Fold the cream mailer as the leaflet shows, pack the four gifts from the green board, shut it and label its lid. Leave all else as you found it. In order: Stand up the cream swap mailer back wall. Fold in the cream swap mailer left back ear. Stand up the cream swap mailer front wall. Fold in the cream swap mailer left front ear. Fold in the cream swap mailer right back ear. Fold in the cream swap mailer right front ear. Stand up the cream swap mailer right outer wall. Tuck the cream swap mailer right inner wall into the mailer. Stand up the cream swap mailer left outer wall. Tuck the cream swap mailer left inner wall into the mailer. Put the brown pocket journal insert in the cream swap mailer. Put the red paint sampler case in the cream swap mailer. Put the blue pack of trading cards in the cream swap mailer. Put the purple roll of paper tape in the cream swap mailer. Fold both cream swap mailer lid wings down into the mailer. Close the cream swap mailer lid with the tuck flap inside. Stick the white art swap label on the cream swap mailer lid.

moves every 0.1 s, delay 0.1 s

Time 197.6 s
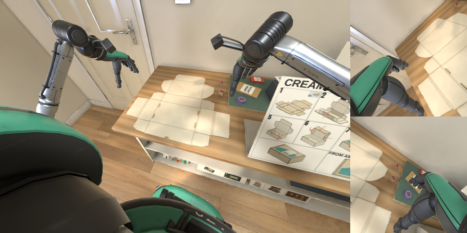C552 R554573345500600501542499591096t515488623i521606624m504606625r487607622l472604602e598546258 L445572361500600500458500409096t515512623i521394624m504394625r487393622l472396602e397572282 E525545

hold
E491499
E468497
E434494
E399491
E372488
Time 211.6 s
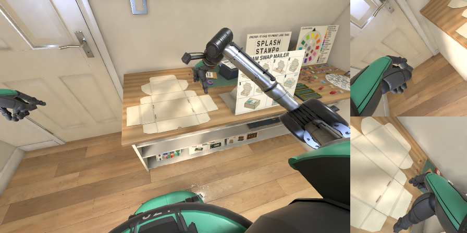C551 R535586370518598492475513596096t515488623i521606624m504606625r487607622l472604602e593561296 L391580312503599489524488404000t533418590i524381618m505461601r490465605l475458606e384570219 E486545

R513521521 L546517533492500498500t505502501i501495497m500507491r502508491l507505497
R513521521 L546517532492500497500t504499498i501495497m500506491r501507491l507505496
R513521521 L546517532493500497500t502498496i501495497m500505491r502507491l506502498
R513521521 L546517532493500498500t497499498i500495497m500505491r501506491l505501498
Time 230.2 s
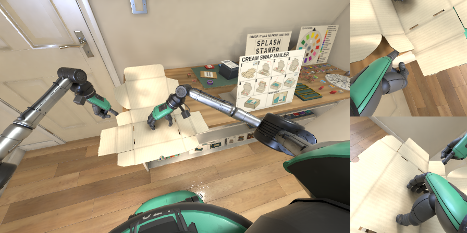C551 R486622334499600500403499478069t516504625i521588626m504587625r488590622l472591608e579574296 L414611332454585473428447455000t526417587i526353593m506460564r490462558l479462555e400569257 E486545

Rm499504501 L530485476503479494500i506497495
Ri500502499m499505501 L533490480504478493500
L535497485505477494500i502497495
Rm499505501 L536502490506476494500i500497495e501512486
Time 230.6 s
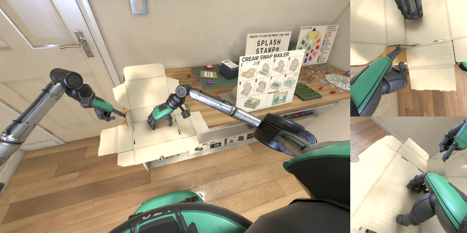C551 R487622334499600500403500478069t515504625i521590625m504588625r488590622l472591608e579574296 L429606322472590467444457429000t526416587i530352591m506460564r490462558l479462555e397574249 E486545

R502509500t498500499i499500500m499506501 L537508494507476494500i497497495
Ri500499500 L538514498508477494500i495497495
L535519502508479495500i495497495
Rt498499500m499506502 L528520505507482496500
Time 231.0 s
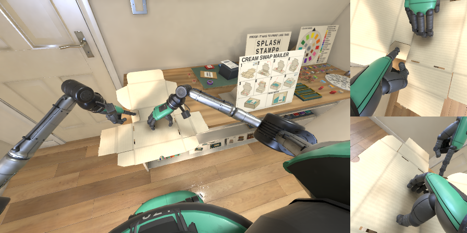C551 R487622334499600500403499478069t515505624i521589625m504588625r488590622l472591608e579574296 L443611321488595471464468412000t526416587i524351589m506460564r490462558l479462555e400580244 E486545

L518515506505488498500i500498496
Rm499506502 L508508504503495499500i505499498
Rm499507502 Li509500499
L500501501i510500499
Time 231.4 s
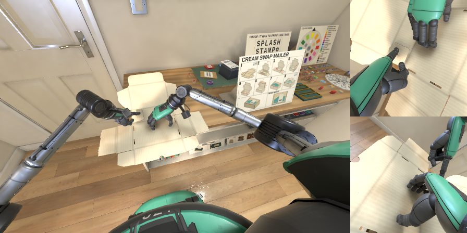C551 R487622334499600500403499478069t515505624i521589625m504588625r488590622l472591608e579574296 L448615323493596475473474407000t526416587i527351590m506460564r490462558l479462555e402583242 E486545

Li509500498
Li505498497
Rm500508501 Li499497495
L492496499497504501500i491496495
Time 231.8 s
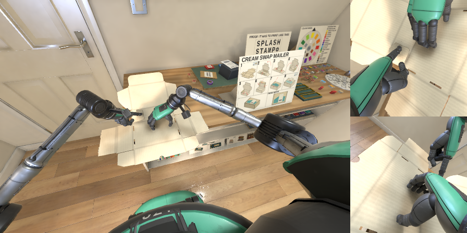C551 R487622334499600500403499478069t515505624i521589625m504588625r488590622l472591608e580574296 L448615323493596475473474407000t526416587i534351589m506460564r490462558l479462555e402583242 E486545

L481487497494511502500i490501502
Rm500508501 L468480494493517503500i489508510
L459478491493520503500i491508510
Rt497498500 L461484481496518502500i497508510
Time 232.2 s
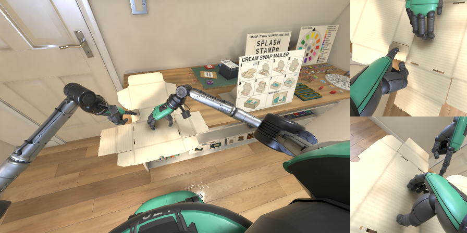C551 R487622334499600500402499478069t515505624i521589625m504589625r488590622l472591608e580574296 L437608319483594470456465417000t526416587i521356595m506460564r490462558l479462555e397577243 E486545

Rm499509501 L472490468499514499500i504502503
Rm499509502 L488499454503509497500i506500501
L501504446505504496500i505498498
Rt497497500 L509509443506501495500
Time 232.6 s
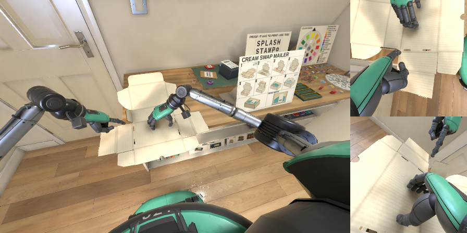C551 R487622334499600500402499478069t515505624i521589625m504589625r488590622l472591608e580574296 L430607303481595476444469423000t526416587i525357598m506460564r490462558l479462555e387573225 E486545

L513510443506500494500
L517516447508502493500
Rm499510501 L522524453510506491500e478427458
L528532459511509489500e482423483
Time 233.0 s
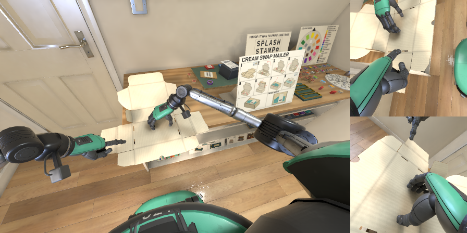C551 R487622334499600500402499478070t514504625i521589625m504588626r488590622l472591608e580574296 L437613282489599488439484422000t526416587i526357597m506460564r490462558l479462555e378553202 E486545

Rt499498499 L530535463512510488500
L531536469511507489500
Rm499510501 L530536477509502490500
Rt500499500 L528535489507495493500e518554472
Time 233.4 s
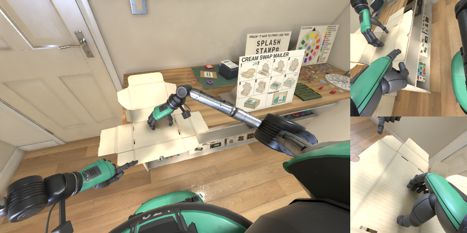C551 R487622334499600500403499478071t514503624i521589625m504589625r488590622l472591608e580574296 L451629269504600505432507427000t526416587i526357597m506460564r490462558l479462555e376543199 E486545

L526534497505491495500e529565464
L522528507504489497500e533560469
Rt501500500 L515519516502490498500e529547483
Rm499510501 L508516519501493499500
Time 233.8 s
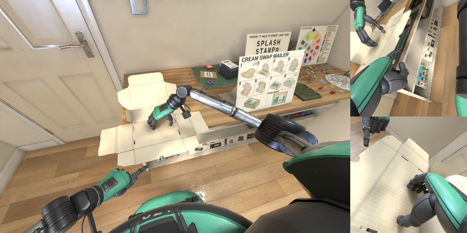C551 R487622334499600500403499478071t514503624i521589625m504589625r488590622l472591608e580574296 L459639272507599510442512420000t526416587i526357597m506460564r490462558l479462555e388567188 E486545

L503521516
L500515509500499500500
Rt501501501 L500499502499500501500
Rt501501501 L499480500498500502500l499500500
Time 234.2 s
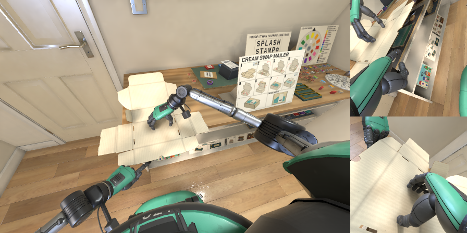C551 R487622334499600500403499478072t514503624i521589625m504591625r488590622l472591608e580574296 L460642275507599510444512418000t526416587i526357597m506460564r490462558l479462554e392573189 E486545

Rm499507501 L498467500496501502500
Rt502501500 L496461506495503503500
L493460512493506505500i500499498l501500500
Rm500506501 L491461520492507506500i499496494
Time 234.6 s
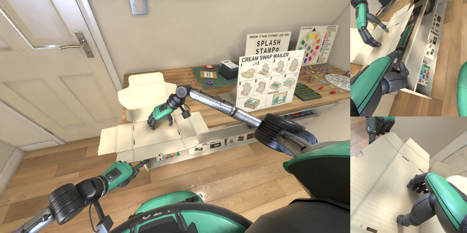C551 R487622334499600501402499478071t514504624i521589625m503592625r488590622l472591608e580574296 L458630276502600503440504420000t526416587i528360601m506460564r490462559l478462554e386568194 E486545

Rm501505501 L490464527492507506500i497494492
Rm501504501 L489469532492507506500i495491489
L488473536491507507500i493493491
Rt502500500m501503501 L488478539489508510500i492496495
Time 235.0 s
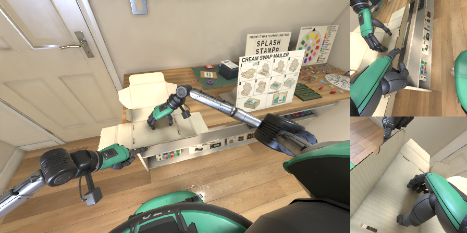C551 R487622334499600501402499478071t515504624i521589625m503592625r488590622l472591608e580574296 L453616288490599490431486429000t526416587i527356595m506460564r490462559l479462554e387573210 E486545

L488482541488509512500i493499500
Rm502502501 L489489540488509512500i493503504
L490495538489508512500i494503504
Rm502501501 L493499528492505509500i494504504
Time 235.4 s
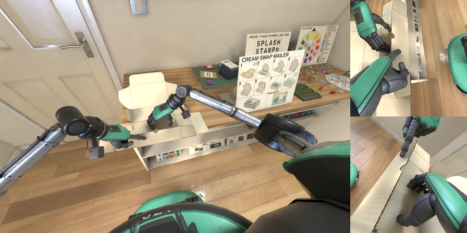C551 R486622334499600501402499478071t515504624i521589625m503592625r488590622l472591608e579574296 L449612300474594479426467441000t526416587i526357598m506460564r490462559l479462554e394579233 E486545

L495500515496502505500i495503503
Rm502500502 Li496501500
Rm502499502 L498502502i496499498
Li496497496
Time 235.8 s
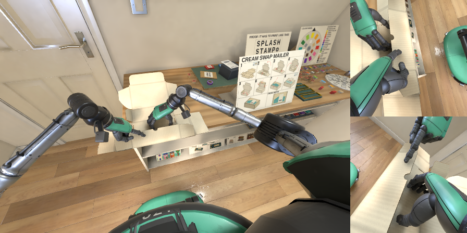C551 R486622334499600501402499478071t515504624i521589625m504592625r488590622l472591608e579574296 L448612304470593477426462445000t526416587i527358598m506460564r490462559l479462554e396579238 E486545

Rm502499501 L500501499501497501500i496496495
R502510497m502498501 L503497488502495499500i496496495
Rt502501501 L507495475503492497500i496497497
Rm502498501 L510499464505490494500i497500501
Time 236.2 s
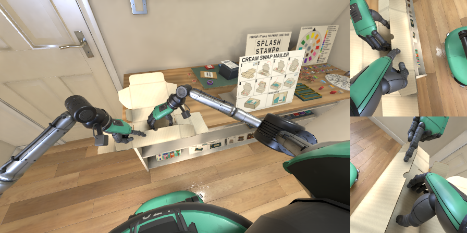C551 R486622334498600501402499478072t515503624i521589625m504591625r488590622l472591608e580574296 L449611299473594478428465440000t526416587i525355594m506460564r490462559l479462554e394579233 E486545

Rt501502501m502498501 L507505459506489493500i500503504
L492506457503492496500i503505506
Rm502497501 L475505460499496500500i505504504
L459505469496499503500i503501501
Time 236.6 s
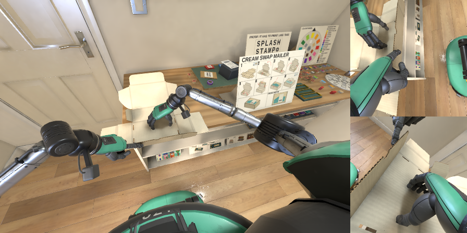C551 R486622334499600501402499478071t515503625i521589625m504591625r488590622l472591608e579574296 L445613280480596480433471431000t526416587i528359600m506460564r490462559l479462554e385570214 E486545

R503511498t501502500 L453506481495500504500i500499498
Rm501497501 L457506502495503505500i499498497
Rt501503500 L467505520494506506500i499498498
Rm501496501 L478497535494511506500
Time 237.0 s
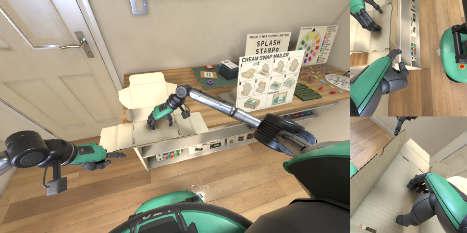C551 R486622334499600501402499478071t515503625i521589625m504590625r488590622l472591608e579574296 L429615282472593474432462437000t526416587i527357597m506460564r490462559l479462554e380560209 E486545

Rt501503500 L488489541494515507500
L497484545494519508500
Rt501504500 L506484545495522509500i499500499
Rm501496501 L518486544496523509500i498498497
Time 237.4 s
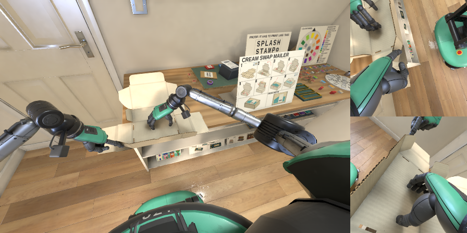C551 R486622334499600501402499478072t515503624i521589625m504590625r488590622l472591608e580574296 L428609299455587477423450461000t526416587i527359600m506460564r490462559l479462554e387571230 E486545

L528488538496521509500i497496495e525502560
Rt501505500 L538493525497517508500i497493491e521493551
Rm500495501 L538497513499512506500i498492490e514489537
L518500503500503501500i501494492e503492513
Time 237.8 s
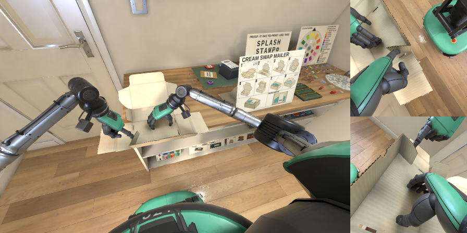C551 R486622334499600501402499478072t515503624i521589625m504591625r488590622l472591608e579574296 L439606308443581484422441479000t526416587i524354593m506460564r490462559l479462554e396570250 E486545

L492499497502494496500i504499499e489494489
Rt501505500 L466496488504487492500i507504506
L457491480507488490500i508505507
Rm501493500 L466480479512501493500i504507508
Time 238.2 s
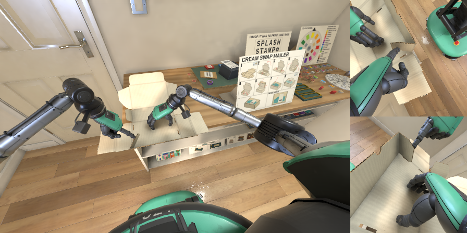C551 R486622334498600501403499478071t515503624i521589625m504590625r488590622l472591608e580574296 L429604302454587484420451465000t526416587i531355596m506460564r490462559l479462554e387566240 E486545

Rt501506501 L482471482516514498500i498502502
R503510498 L493470487516519501500i496500499e483480466
L496478491512515501500i496498498e489485474
Rt501506501m500494501 L498489496506509501500
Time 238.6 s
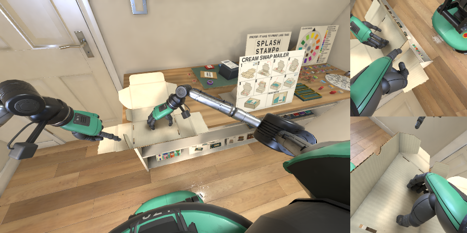C551 R486622334499600501402499478070t515504624i521589625m504590625r488590622l472591608e579574296 L425594298453588511414457474000t526416587i528357597m506460564r490462559l479462554e379558224 E486545

L499496500
hold
hold
Rt501507500 L501501501500500500500t499502504i499503504m500501503r500501503l501501502
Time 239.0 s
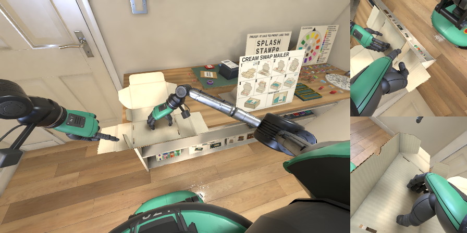C551 R486622334499600501403499478070t515504625i521589625m504589625r488590622l472591608e579574296 L425592298453587514413457476000t526416587i527356597m506460564r490462559l479462554e379557223 E486545

L505502503504501499500t492539532i495543527m499493540r499496539l501501529
Rt502507500m501494501 L510503505508502498500t488571537i494551528m499457560r497452562l497480551
L516504507513503497500t489570530i496539520m495448553r496445555l491450550
L520505508516504496500t493548511i498517505m496457524r498447526l493442526
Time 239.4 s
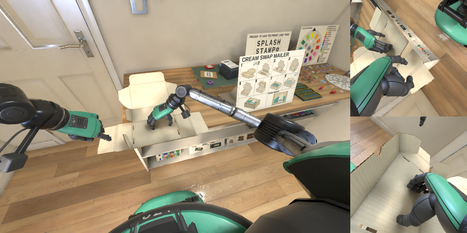C551 R486622334499600501403499478070t515504624i521589625m504589625r488590622l472591608e579574296 L430594300456586526411463473055t515481625i521403625m502420624r487420621l473433610e379557221 E486545

L523506508518505496500t499527501m502479504l498463504
L524507509519506496500t500514499m502490500r501491500l501485497
L524508509520506496500l500493497
L525508510520506496500l500495498
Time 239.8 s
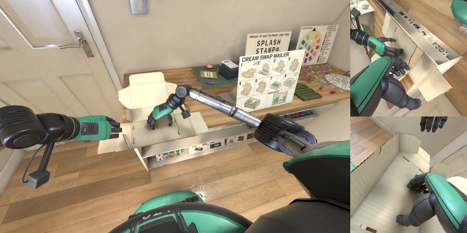C551 R486622334499600501403499478070t515504624i521589625m504589625r488590622l472591608e579574296 L440596305463578551408475471079t515500624i521406626m504406625r488406622l473408608e378557216 E486545

L525508509519506496500m500499500
L524510510519507496500
L521516510517506496500
L518525510513505497500
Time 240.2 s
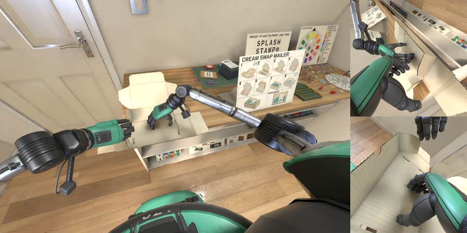C551 R486622334499600501403499478070t515505624i521589625m504589625r488590622l472591608e579574296 L449601310472564571404487474079t515500624i521406626m504405625r488406622l473406607e380562212 E486545

L511531508508503498500
L505532507
L500528508
L499522509
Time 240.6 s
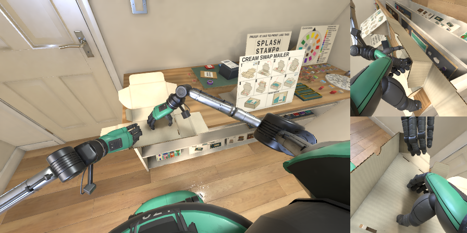C551 R486622334499600501403499478070t515505624i521589625m504589625r488590622l472591608e579574296 L451611312474561575404489475079t515500624i521406626m504405625r488406622l473406607e384570210 E486545

Rt502506500 L498517512
L498513513
Rm500494501 L498510515
Rt501505501 L499507516
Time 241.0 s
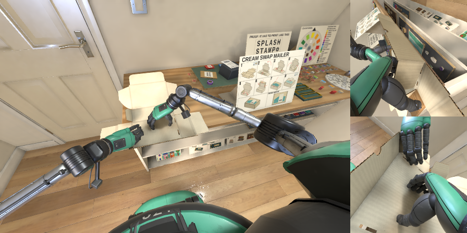C551 R486622334499600501403499478069t515505624i521589625m504589625r488590622l472591608e579574296 L451617317474561575404489475079t515500624i521406626m504405625r488406622l473406607e387574213 E486545

L499505516
Rm500495501 L499504516
L499504515
L499504514
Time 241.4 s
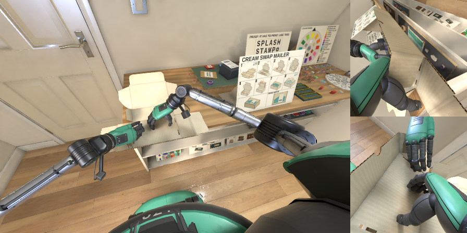C551 R486622334499600501403499478069t515505625i521589625m504589625r488590622l472591608e579574296 L450619324474561575404489475079t515500624i521406626m504405625r488406622l473406607e388576218 E486545

L499504513
Rt502504500 L499504513
L499506512
Rt502503500 L500506511
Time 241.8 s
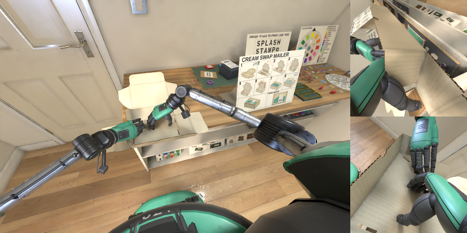C551 R486622334499600501403499478069t515505625i521589625m504589625r488590622l472591608e579574296 L450620329474561574404489475080t515500624i521406626m504405625r488406622l473406607e390577221 E486545

L500507509
Rm501496501 L500507508t500501501
L499509506502500501500
L499511505
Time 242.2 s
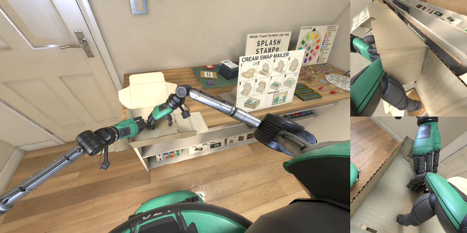C551 R486622334499600501403499478069t515505624i521589625m504589625r488590622l472591608e579574297 L450621332475561575404490476081t515502625i519406625m504405625r488406622l473406607e391578224 E486545

L499511503t501500500i502499500
Lt501498500i502501500m500501500r500504500l500502501
Rt502502500 Lt500493501i502503501m500503501r500505500l500503501
Lt500488501i502505501m500504500r500505500
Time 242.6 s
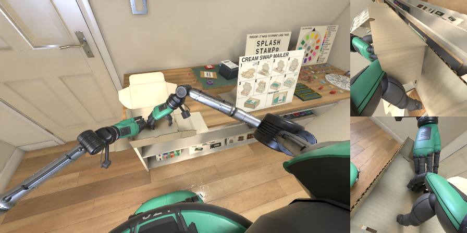C551 R486622334499600501403499478069t515505624i521589625m504589625r488590622l472591608e579574297 L450621332475561575403491476078t515500625i518407625m504406625r488409622l473408608e391578224 E486545

Lt500492501
Lt500496500r500502500l500501500
Lm500501500r500502500l500502501
R503510499 Lt500503499i503502500r500502500
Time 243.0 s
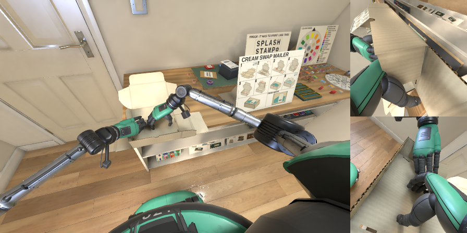C551 R486622334499600501403499478069t515505624i521589625m504589625r488590622l472591608e579574297 L451621332476562575403491476068t515492626i518408626m504409625r488412622l473410609e391578225 E486545

R503500499 Lt500504499r500502500l500502501
R504487499t502501500m501496500 Lr500502500l500502500
R511473502499503499500t500499500 Lt500503500
R521463506500508499500t499498500m500502499 L497509500502499503500t500502500
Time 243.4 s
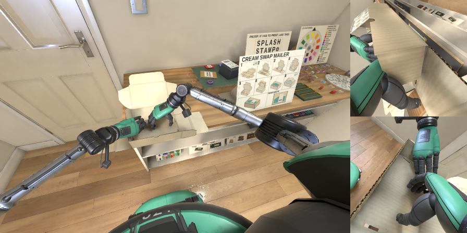C551 R490615334500600500402500480066t516506624i521589625m505585626r488590622l472591608e581573296 L451621332476561575403491476073t515497625i518408625m504410625r488414622l473413609e391578224 E486545

R533463508500511499500m499504500 Lt500502500
R539466509499513500500 Li503501500
R542470509499514500500t499499500e537478488
R541471509499514499500 Lt500501500
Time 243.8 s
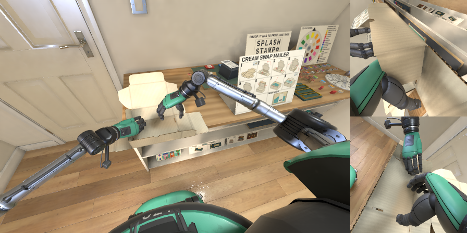C551 R505601337500600500400500499069t515505624i521589625m504589626r488590622l472591608e595565293 L450621332475561575403491476074t515498625i518408625m504410625r488414622l472412609e391578224 E486545

R535474508500512499500
R527480507500509500500
R516489504499505500500
R506496502499502500500
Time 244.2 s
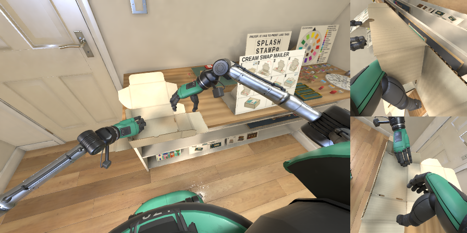C551 R515594339500600500400500509070t515504624i521589625m504589626r488590622l472591608e604559289 L450621332475561575403491476075t515499625i518408625m504410625r488414622l472412609e391578224 E486545

hold
hold
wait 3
R499500502
R499501502
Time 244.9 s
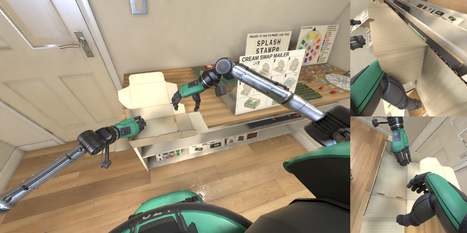C551 R515594339500600500400500510070t515504624i521589625m504589626r488590622l472591608e604559289 L450621332475561575403491476075t515499625i518408625m504410625r488414622l472412609e391578224 E486545

R499501502
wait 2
Rt500504500i500505500m500497500r500496500l499500500
Rt500519500m500490500r499488500l495498501
Rt497520501i501513498m499494503r496493502l498488503
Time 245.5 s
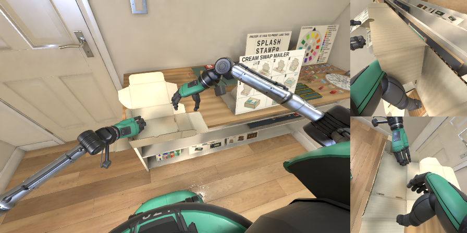C551 R515594339500600500400500510069t515506624i521592625m504588626r488588622l472591609e604559289 L450621332475561575403491476075t515499625i518408625m504410625r488414622l472412609e391578224 E486545

Rt500528497i502513497m500487498r498487499l498488503
Rt503530492i502513497m501487497r499487498l499488503
Rt505530489i502513496m501487497r501487498l500488501
Rt506528486i501513495m501488496r501488497l501488501
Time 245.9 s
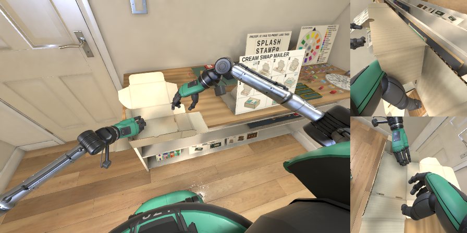C551 R515594339500600500400500510035t516540621i523607622m504572624r485572621l468578612e604559289 L450621332475561575403491476075t515499625i518408625m504410625r488414622l472412609e391578224 E486545

Rt506525483i501512494m500488495r502488496l502488500
Rt506522481i501512494m500488495r502488496l503489499
Rt505518483i501512493m500489494r502489495l504489499
Rt503514487i501511493m501490494r501489494l504489498
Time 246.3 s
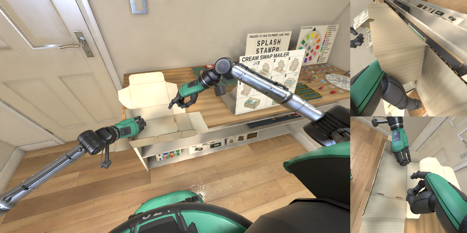C551 R515594339500600500400500510005t523570601i524622615m504558619r487558617l473558612e604559289 L450621332475561575403491476075t515499625i518408625m504410625r488414622l472412609e391578224 E486545

Rt503511489i501508494m501490493r501490494l503493498
Rt502507494i501507494m500490493r501490494l503494498
R504505507500502500500t500504496i501507494m500491492r502491493
R512512517500505501500t503501498i501507493m499491492r502491493l503499499
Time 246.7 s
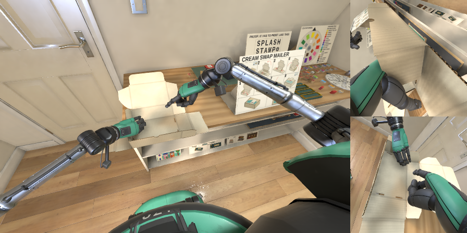C551 R515594339500600500400500510000t527583589i526633608m505545610r488545609l476549610e604559289 L450621332475561575403491476075t515499625i518408625m504410625r488414622l472412609e391578224 E486545

R521521528500509501500t503500499i501507493m499492492r502492492
R527527535500511502500t504499500i501505494m500493492r502492492l506500499
R530530539501512502500t504499500i500505495m501493491r501493492l506498499
R531531541501513503500t504499500m501494491r500493491l506497498
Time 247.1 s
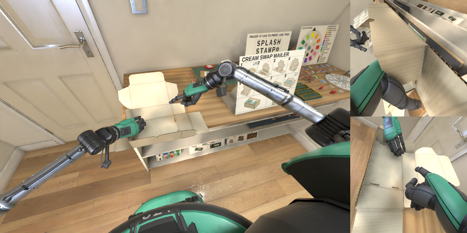C551 R525604353497600500403497524000t531583588i527642599m505534599r491534599l477547609e605560286 L450621332475561575403491476075t515499625i518408625m504410625r488414622l472412609e391578224 E486545

R530532541501512503500m501494491r500494491l504498498
R527534541501509502500t500500499i500501499m500495491r500494491l503500499
R519538540502503501500t497501500i500502498m500496492r501495491l503498498
R506544537501494501500t496501500m500498493r501495491l503496497
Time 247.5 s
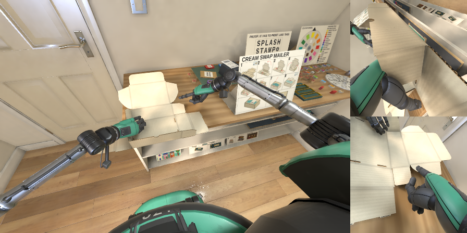C551 R536618369494600501407494536000t533583587i527644596m505528588r491526588l478544608e600565288 L450621332475561575403491476075t515499625i518408625m504410625r488414622l472412609e391578224 E486545

R489539529501486502500t496501500i500502497m500500495r501497492
R472525519501482503500t497500500m500501496r500499494l503496497
R462512509503481505500t498500500i501502497m500501496r500500495l503496497
R460509501504483505500t498500500m500501496r500501496l503497497
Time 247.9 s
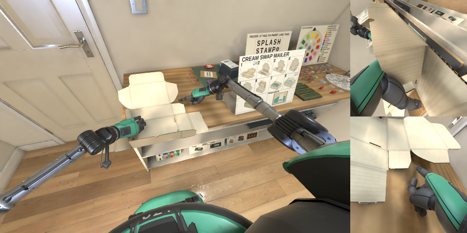C551 R528628377489599501402489515000t528583587i526644596m505528581r492524579l478534601e582570298 L450621332475561575403491476075t515499625i518408625m504410625r488414622l472412609e391578224 E486545

R463506494505486505500m500501496r500501496l503500499
R470501488507488504500m500502497r500501497l503504501
R481492482507490504500i500504495m500502497r500502497l501505501e514505490
R493481479507490504500m500502497r500502497e526500486
